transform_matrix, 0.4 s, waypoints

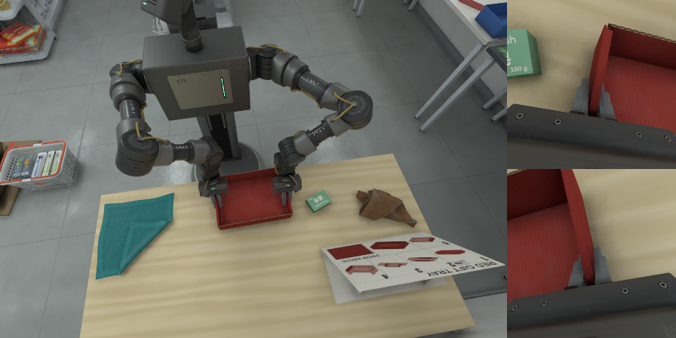R 475 -23 27, 47 0 -88, -1 -100 0, 10. L 510 268 28, 48 0 -88, 0 -100 0, 10. Base. Camera 826 97 995, -45 5 -89, 16 99 -2
right matrix: 0.882 -0.007 0.471 0.475 -0.007 -1.000 0.000 -0.023 0.471 -0.003 -0.882 0.027; gripper: 0.010
left matrix: 0.878 0.001 0.478 0.510 0.002 -1.000 0.000 0.268 0.478 0.001 -0.878 0.028; gripper: 0.010
base: 0.000 0.000 0.000

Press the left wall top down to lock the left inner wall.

right matrix: 0.868 -0.002 0.497 0.477 -0.002 -1.000 -0.001 -0.022 0.497 0.000 -0.868 0.021; gripper: 0.009
left matrix: 0.867 -0.002 0.498 0.512 0.001 -1.000 -0.005 0.268 0.498 0.005 -0.867 0.010; gripper: 0.009
